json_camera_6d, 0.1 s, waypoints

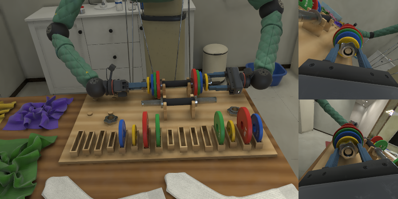R -21 -60 1100, 100 -5 -5, -5 -3 -100, 55. L 258 -75 1085, -100 5 6, -1 -84 55, 55. Camera 613, -7 -84 -54
{"right": {"position": [-0.021, -0.060, 1.100], "rotation": [-0.048, -0.998, 0.033, -0.051, -0.030, -0.998], "gripper": 0.055}, "left": {"position": [0.258, -0.075, 1.085], "rotation": [-0.072, -0.544, -0.836, -0.008, -0.838, 0.545], "gripper": 0.055}}

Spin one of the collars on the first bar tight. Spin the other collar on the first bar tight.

{"right": {"position": [-0.022, -0.060, 1.099], "rotation": [-0.063, -0.890, -0.451, -0.020, 0.453, -0.891], "gripper": 0.043}, "left": {"position": [0.256, -0.075, 1.085], "rotation": [-0.070, -0.882, -0.467, 0.028, -0.470, 0.882], "gripper": 0.043}}
